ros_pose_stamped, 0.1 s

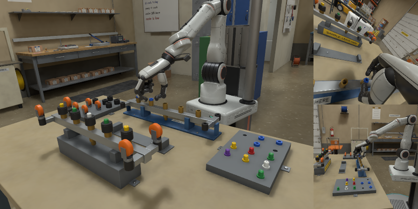R 546 41 87, 9 -3 -100, 94 -32 9, 16, tips 24 40 155, 25 92 157, 9 62 97, -15 60 85, -31 58 77. Base. Camera 1085 815 402, -56 -76 -33, -79 61 -5
pose: {position: {x: 0.5457, y: 0.0414, z: 0.0866}, orientation: {x: 0.812, y: 0.581, z: 0.026, w: 0.038}}
gripper: {position: 0.0161}
thumb: {thumb_x: 0.0244, thumb_y: 0.0396, thumb_z: 0.1547}
index: {index_x: 0.0248, index_y: 0.0920, index_z: 0.1568}
middle: {middle_x: 0.0091, middle_y: 0.0619, middle_z: 0.0969}
ring: {ring_x: -0.0146, ring_y: 0.0605, ring_z: 0.0846}
little: {little_x: -0.0312, little_y: 0.0582, little_z: 0.0770}
base: {forward: 0.0000, left: 0.0000, turn_left: 0.000}

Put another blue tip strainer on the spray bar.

pose: {position: {x: 0.5457, y: 0.0414, z: 0.0869}, orientation: {x: 0.812, y: 0.581, z: 0.027, w: 0.038}}
gripper: {position: 0.0153}
thumb: {thumb_x: 0.0244, thumb_y: 0.0400, thumb_z: 0.1549}
index: {index_x: 0.0246, index_y: 0.0922, index_z: 0.1566}
middle: {middle_x: 0.0091, middle_y: 0.0619, middle_z: 0.1039}
ring: {ring_x: -0.0136, ring_y: 0.0565, ring_z: 0.0906}
little: {little_x: -0.0302, little_y: 0.0552, little_z: 0.0820}
base: {forward: -0.0001, left: -0.0002, turn_left: 0.000}
